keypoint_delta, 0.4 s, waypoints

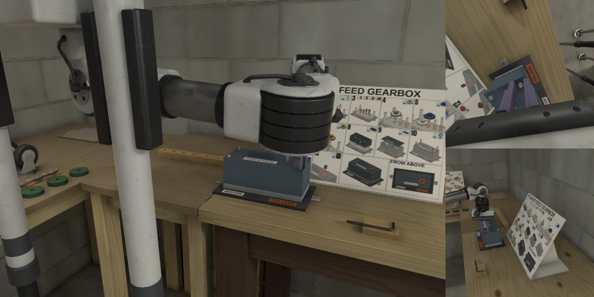R 189 290 786, -1 100 1, -62 0 -78, 17. Base. Camera 399, 0 31 95, 100 1 0

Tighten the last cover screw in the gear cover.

R500500500484499489516499509 B500500500
